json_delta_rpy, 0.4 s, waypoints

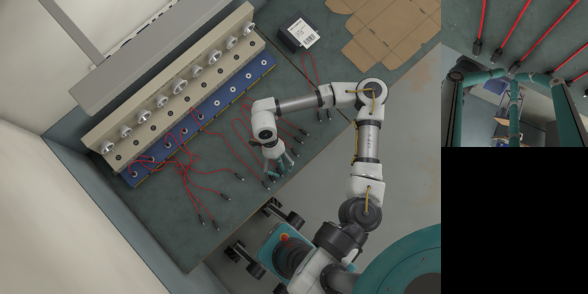R 316 -221 31, -52 9 -85, -17 -99 0, 14, tips 0 -26 200, 5 4 199, -6 3 200. Base. Camera 381 68 1525, 12 -13 -98, -76 -64 0

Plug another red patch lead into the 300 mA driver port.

{"arm": {"position": {"x": 9.4, "y": -3.4, "z": -19.8}, "rotation": {"roll": -0.2, "pitch": 0.4, "yaw": 0.9}, "thumb": {"thumb_x": 0.0, "thumb_y": 0.6, "thumb_z": -0.6}, "index": {"index_x": -0.2, "index_y": 0.1, "index_z": 0.0}, "middle": {"middle_x": 0.3, "middle_y": 0.0, "middle_z": -0.1}}}
